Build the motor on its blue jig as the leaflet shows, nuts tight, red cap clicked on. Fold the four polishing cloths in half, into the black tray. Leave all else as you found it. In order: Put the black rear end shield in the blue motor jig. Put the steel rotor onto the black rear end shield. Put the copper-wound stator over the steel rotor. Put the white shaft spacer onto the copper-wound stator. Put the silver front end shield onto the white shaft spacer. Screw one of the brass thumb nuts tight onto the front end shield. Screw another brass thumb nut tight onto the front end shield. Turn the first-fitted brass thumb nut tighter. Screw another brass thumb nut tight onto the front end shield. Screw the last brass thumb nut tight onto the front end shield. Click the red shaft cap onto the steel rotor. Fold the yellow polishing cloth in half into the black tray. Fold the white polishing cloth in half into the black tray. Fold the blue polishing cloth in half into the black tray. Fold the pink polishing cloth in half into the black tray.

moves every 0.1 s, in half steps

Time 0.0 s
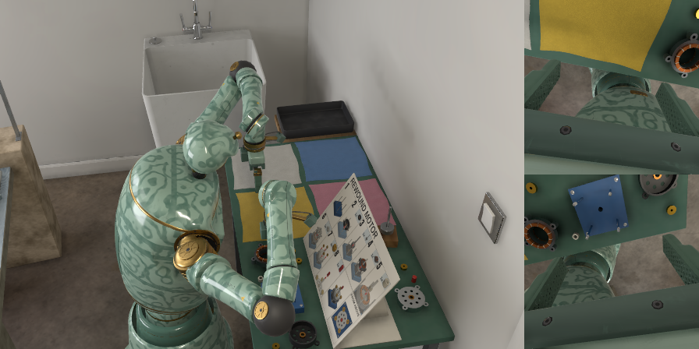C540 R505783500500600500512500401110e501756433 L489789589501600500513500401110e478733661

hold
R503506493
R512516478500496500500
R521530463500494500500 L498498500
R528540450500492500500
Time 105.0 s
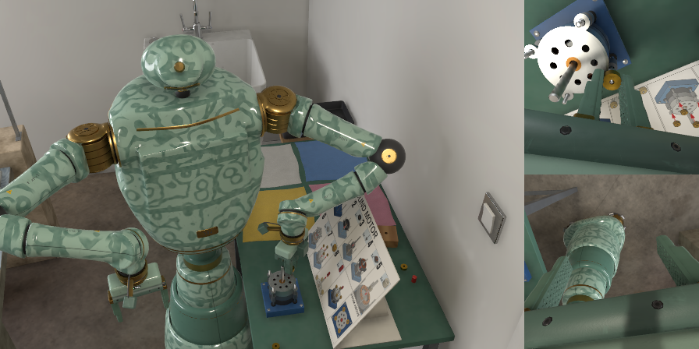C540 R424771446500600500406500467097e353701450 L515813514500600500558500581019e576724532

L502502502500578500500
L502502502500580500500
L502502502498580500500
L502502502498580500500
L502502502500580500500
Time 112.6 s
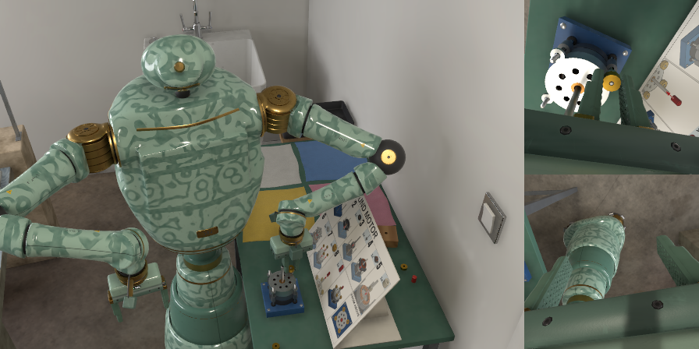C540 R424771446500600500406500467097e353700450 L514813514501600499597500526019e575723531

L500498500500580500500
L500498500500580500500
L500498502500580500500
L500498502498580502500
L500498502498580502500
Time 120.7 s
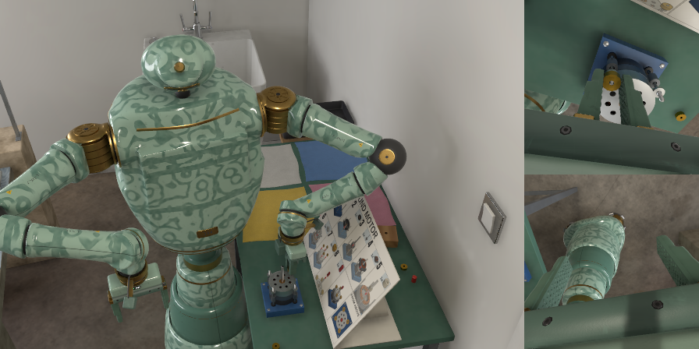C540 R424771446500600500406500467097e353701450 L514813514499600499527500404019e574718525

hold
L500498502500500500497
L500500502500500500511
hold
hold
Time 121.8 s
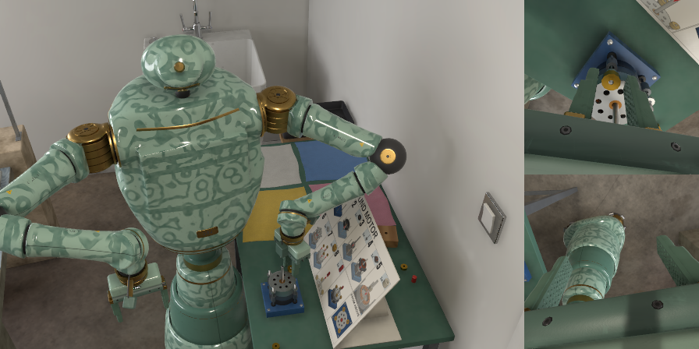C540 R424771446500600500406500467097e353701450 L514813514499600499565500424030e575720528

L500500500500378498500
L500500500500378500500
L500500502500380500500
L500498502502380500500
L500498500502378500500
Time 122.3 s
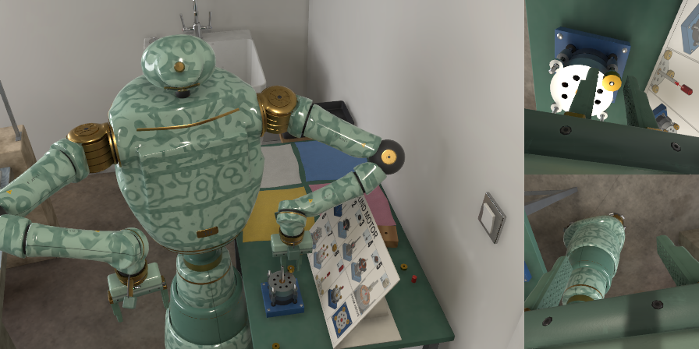C540 R424771446500600500406500467097e353701450 L514813514500600499597500525030e576726535

L500500500500380498500
L500500500500380498500
L500500500500380500500
L500500500500380500500
L498500502502380500500
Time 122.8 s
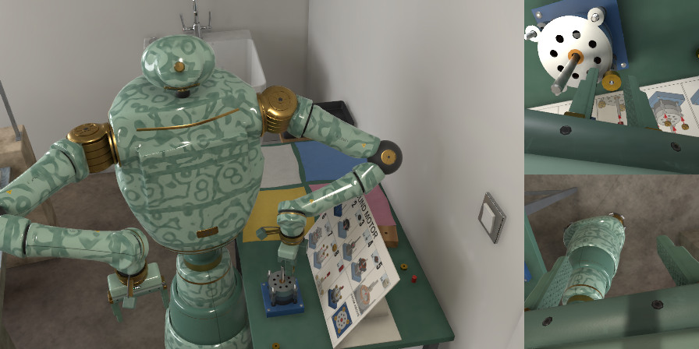C540 R424771446500600500406500467097e353701450 L515813514501600500520500598030e576731540

L498498500502402500500
L500498500500448500500
hold
L500500502500498500500
hold
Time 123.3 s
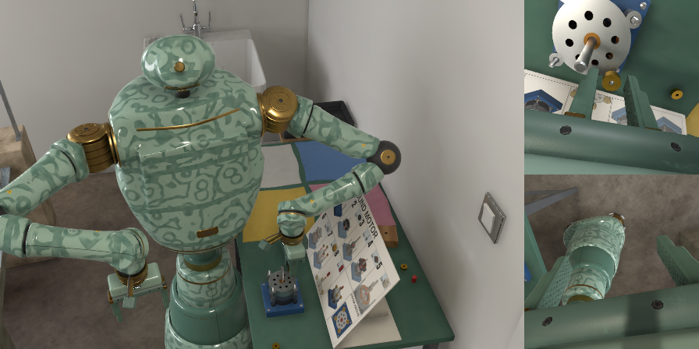C540 R424771446500600500406500467097e353701450 L515813514501600500474500597030e576732542

hold
L500500500500502500497
hold
L500500500500500500497
hold
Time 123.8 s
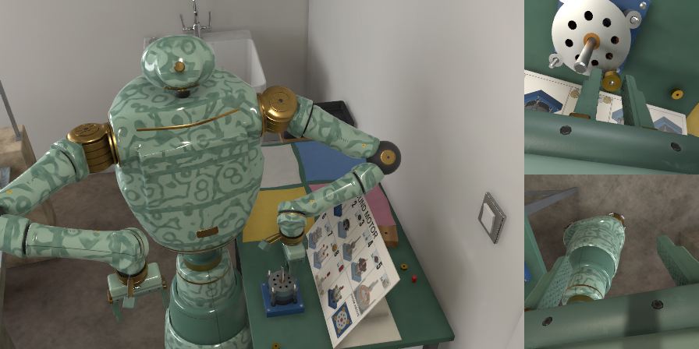C540 R424771446500600500406500467097e353701450 L515813514501600500475500597024e575732542

L500498500500500500497
hold
L500500500500500500497
L500500502
L500500500500500500497
hold
L500500500500500500497
L500500500500500500497
L500500500500500500497
L500500500500500500497
L500500500500500500497
L500500500500500500497
L500500500500500500497
L500500500500500500497
L500500500500500500497
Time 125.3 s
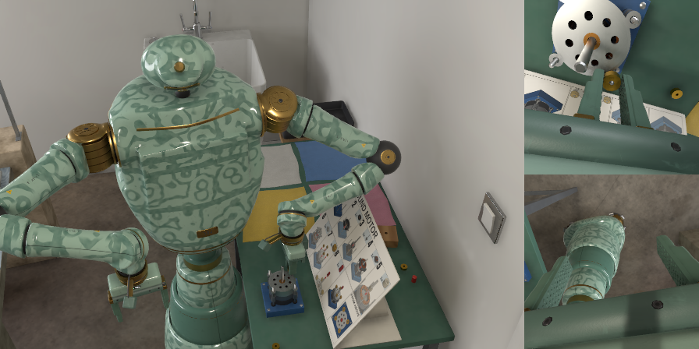C540 R424771446500600500406500467097e353701450 L515813514501600500475500597019e576732542

L500500500500512500497
L500500500498540500497
L500500500498562500497
L500500500500570500500
L500500500500570500500
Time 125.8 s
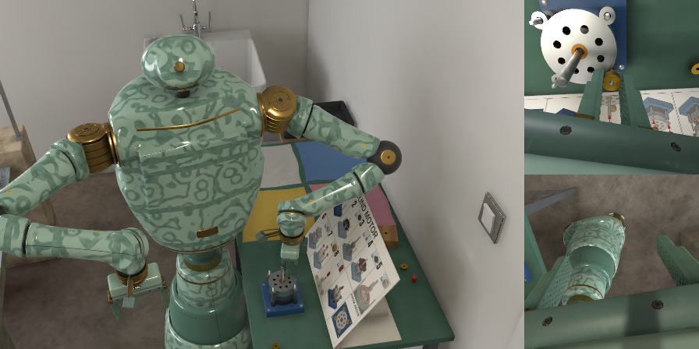C540 R424771446500600500406500467097e353701450 L515813514501600500520500598019e576731540

L500500500498570500500
L500500500498570500500
L500500500498570500500
L500500500500570500500
L500500500500556500500
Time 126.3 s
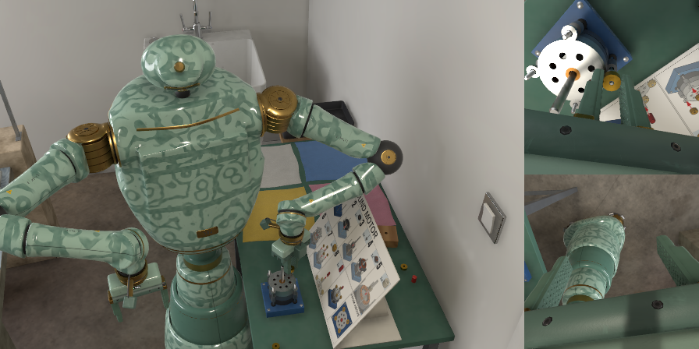C540 R424771446500600500406500467097e353701450 L515813514501600500575499567019e576729538

L500500500500530500500
hold
hold
L500500500498500500511e501510514
hold
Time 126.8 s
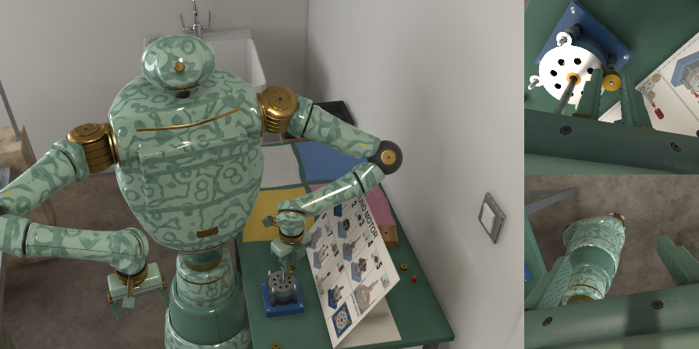C540 R424771446500600500406500467097e353701450 L515813514501600499580500560030e576730539

hold
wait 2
L500500500500498500497
L500500502500498500497
L500498502500500500497
hold
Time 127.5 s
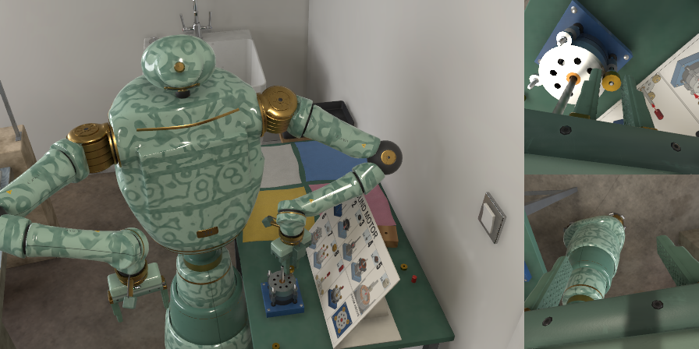C540 R424771446500600500406500467097e353701450 L515813514501600499579500561024e576730540

L500500500500500500497
hold
L500500500500500500497
hold
L500498500500500500497
hold
L500498500500500500497
L500498500500500500497
L500498500500500500497
L500498500500500500497
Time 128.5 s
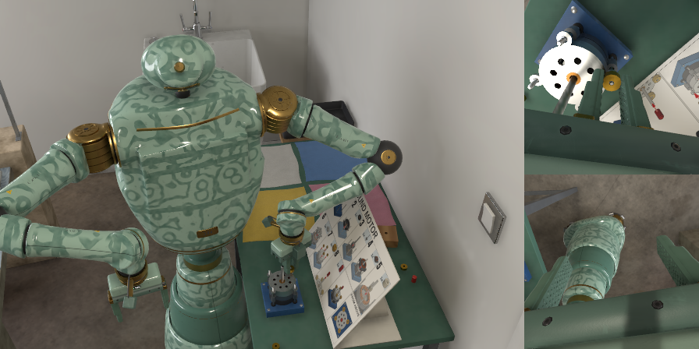C540 R424771446500600500406500467097e353701450 L515813514501600499580500561019e576730540

L500498500500500500497
L500498500500500500497
L500498500500500500497
L500498500500500500497
L500498500500502500497
L500498500500512500497
L500498500500524500497
L500498500500530500497
L500498500500530500497
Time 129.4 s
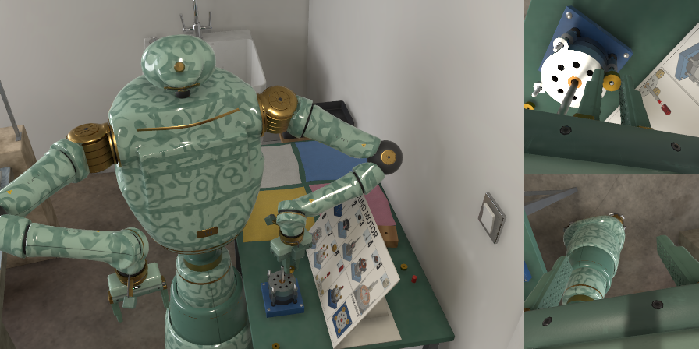C540 R424771446500600500406500467097e353701450 L515813514501600499588499548019e576730539

L500498500500530500500
L500498500500532500500
L500498502500532500500
L500498502500530500497
L500498502500530500500
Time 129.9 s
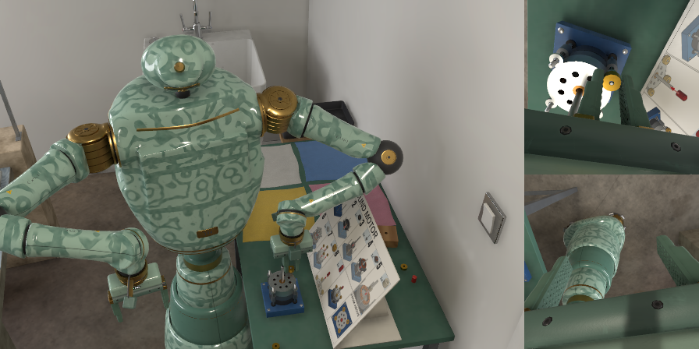C540 R424771446500600500406500467097e353701450 L515813514501600499598499521019e576729538

L500498502500532500500
L500498502500532500500
L500498502500530500500
L500498502500530500497
L500498502500530500500
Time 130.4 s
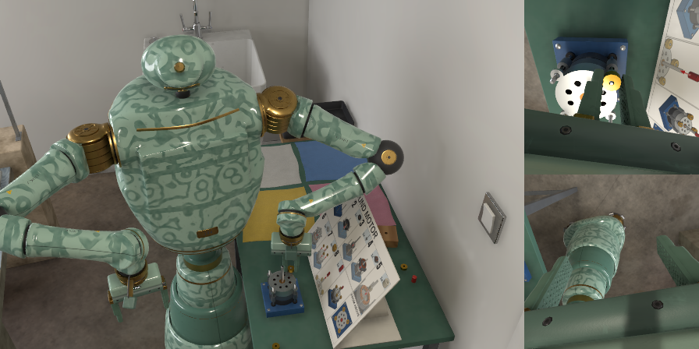C540 R424771446500600500406500467097e353701450 L515813514501600499600499492019e576728537

L500498502500530500500
L500498500500532500500
L500498500500532500500
L500498500500528500500
L500498502500518500497
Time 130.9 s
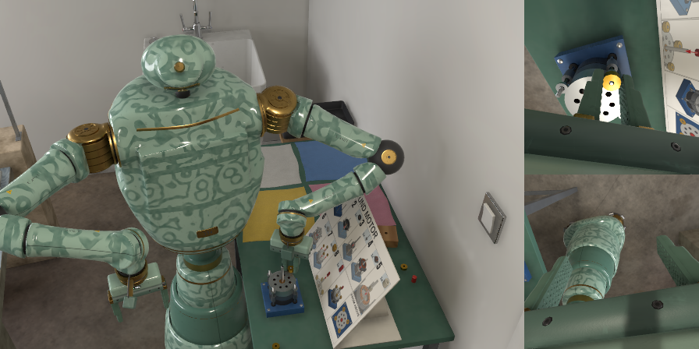C540 R424771446500600500406500467097e353701450 L515813514501600499593499464019e576727536

hold
hold
hold
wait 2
L500498500500514500500
L500498500500544500500
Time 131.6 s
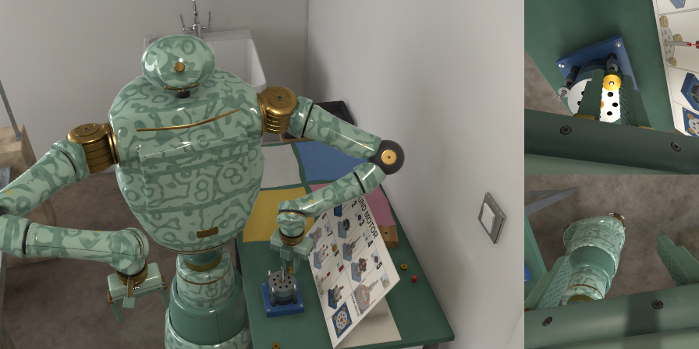C540 R424771446500600500406500467097e353701450 L515813514501600499589499454019e576727535

L500498500500566500500
L500498502498574500497
L500498502498576500500
L500498502500574500500
L500498502500574498500
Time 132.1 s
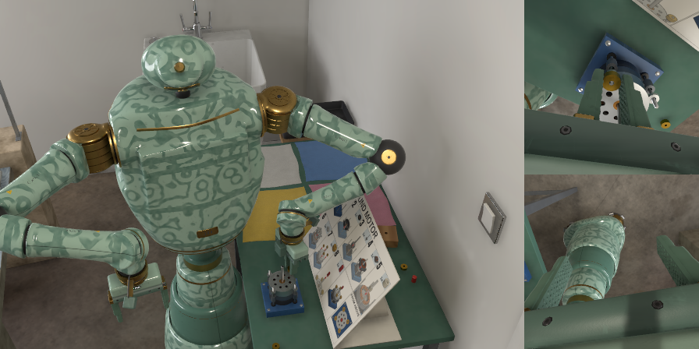C540 R424771446500600500406500467097e353701450 L515813514501600499539499408019e575724532

L500498502500570498500
L500498502500546500500
hold
L500498502500504500500
hold
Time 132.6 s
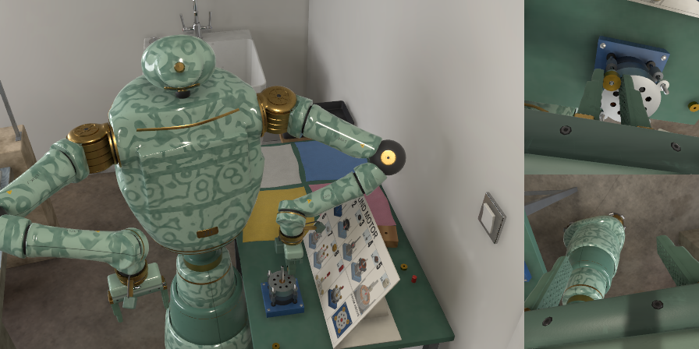C540 R424771446500600500406500467097e353701450 L514813514501600499512499401019e575723530

L500500502500500500512
hold
hold
hold
hold
L500498498500476500500
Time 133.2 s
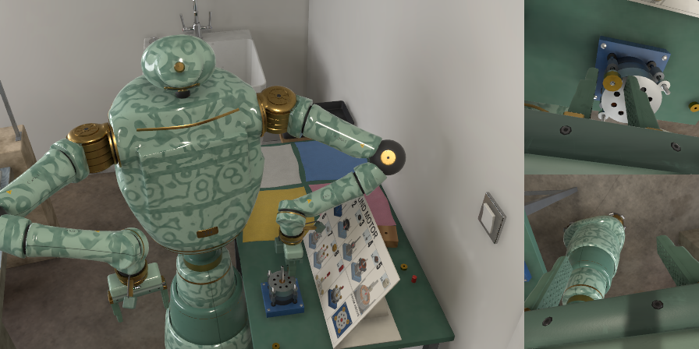C540 R424771446500600500406500467097e353701450 L514813514501600499512499401031e575723530

L500498498500430500500
L500500500500394500500
L500500502500380500500
L500500502500380500500
L500500502500380500500
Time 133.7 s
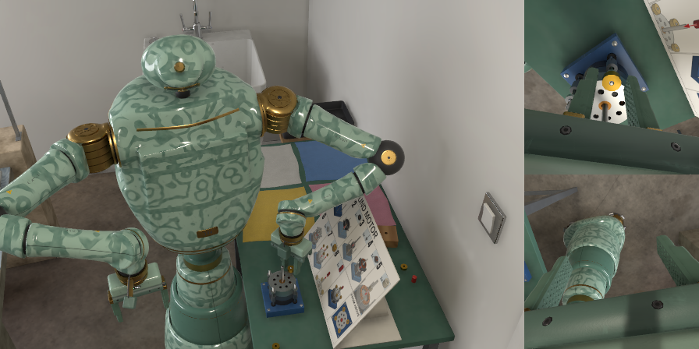C540 R424771446500600500406500467097e353701450 L515813514501600499585498448031e576727535

L498500502500380500500
L498498502500380500500
L500498500500380500500
L500500500500380500500
L500500500500378500500
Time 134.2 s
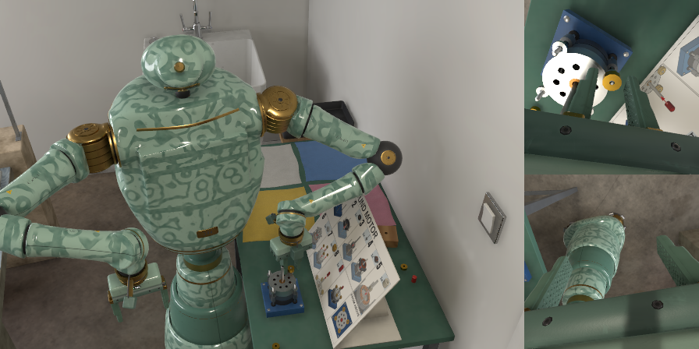C540 R424771446500600500406500467097e353701450 L514813514501600500584499554031e576731540

L500500502500380500500
L500500502500380500500
L500500500500380500500
L500500500500402500500
L500500500500448500500
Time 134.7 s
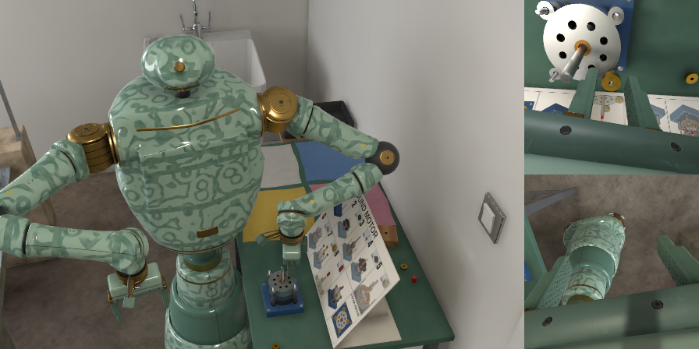C540 R424771446500600500406500467097e353701450 L515813514501600500494500600031e575734544

hold
hold
hold
hold
L498498502500500500497
L498498502500500500497
